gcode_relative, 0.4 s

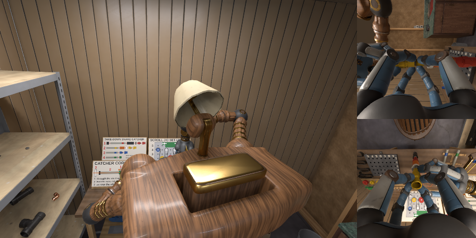R 405 -83 412, 0 0 -100, 86 51 0, 20, tips 0 -20 177, 18 6 177, -6 20 178, -20 -6 178. L 409 -71 351, -54 -84 1, -60 37 -70, 21, tips 0 17 174, 20 5 173, -7 -24 176, -19 -7 176. Base. Camera -453 298 1127, 86 -33 -39, -33 -94 5

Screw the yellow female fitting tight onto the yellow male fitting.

T1 G91 G1 X-0.6 Y0.2 Z-3.0 A0.0 B0.0 C0.0 S3.7
T1 M100 (index) 1.1 -7.5 1.9
T1 M100 (middle) 5.7 0.7 1.0
T1 M100 (ring) -0.7 6.4 0.5
T2 G91 G1 X0.1 Y-1.8 Z-0.9 A0.5 B-0.2 C1.5 S26.7
T2 M100 (thumb) 0.0 18.5 10.8
T2 M100 (index) 28.4 2.7 17.9
T2 M100 (middle) -4.4 -31.2 18.9
T2 M100 (ring) -32.3 -4.0 21.9
